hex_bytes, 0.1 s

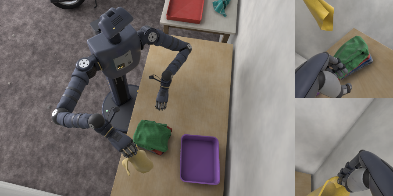R -84 1075 271, 46 82 -35, 66 -58 -49, 0, tips 15 37 125, 21 49 125, 3 52 126, -13 47 122, -27 49 110. L 43 1454 673, -7 97 -24, 26 25 93, 24, tips 15 -27 124, 21 -67 126, 4 -66 125, -13 -67 122, -27 -69 109. Base. Camera 2382, -2 89 45, 100 2 0

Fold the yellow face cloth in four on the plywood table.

800800800800800800FFF800800800800800800800800800800800800800800800800800800800800800BF9800800800800800800800800800800800800800800800800800803
